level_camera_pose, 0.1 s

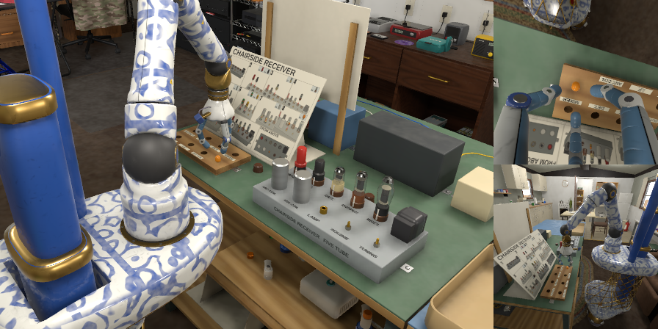R -66 651 1225, 0 100 -1, -45 1 89, 51, tips 0 -34 147, 29 17 147, -29 17 147. Base. Camera 1528, 1 51 86, 100 -3 0
R483663556500600499455501589051t500500500i500500500m500500500 B500500500

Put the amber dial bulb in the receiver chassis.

R484666556500600499455501589051
